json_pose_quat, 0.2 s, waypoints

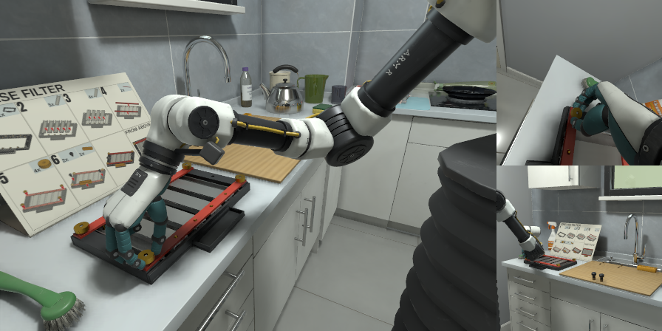R 476 -342 45, -1 0 -100, 91 42 -1, 17, tips 15 32 124, 24 63 125, 6 63 125, -10 40 63, -21 39 57. Base. Camera 457 42 359, -35 -83 -43, -92 40 -2
{"arm": {"position": [0.476, -0.342, 0.045], "rotation": [0.003, -0.540, -0.842, 0.004], "gripper": 0.017, "thumb": [0.015, 0.032, 0.124], "index": [0.024, 0.063, 0.125], "middle": [0.006, 0.063, 0.125], "ring": [-0.010, 0.040, 0.063], "little": [-0.021, 0.039, 0.057]}, "base": [0.000, 0.000, 0.000]}

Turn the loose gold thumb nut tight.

{"arm": {"rotation": [0.000, -0.733, -0.681, 0.002], "gripper": 0.001, "thumb": [0.017, 0.050, 0.118], "index": [0.022, 0.053, 0.122], "middle": [0.005, 0.052, 0.122], "ring": [-0.010, 0.040, 0.061], "little": [-0.020, 0.039, 0.054]}}
